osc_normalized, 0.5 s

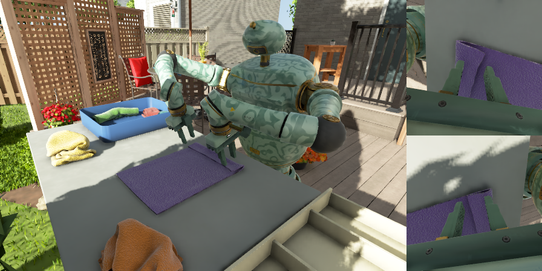R 476 -98 852, -33 -1 -94, -94 -9 33, 35. L 470 129 853, -33 -4 -94, 94 1 -33, 35. Base. Camera 975 620 1232, -58 -72 -39, -78 62 1

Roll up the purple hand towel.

[-0.153, 0.006, 0.047, -0.001, -0.555, -0.001, 0.20, -0.157, -0.003, 0.045, 0.011, -0.557, 0.020, 0.20, 0.000, 0.000, 0.000]
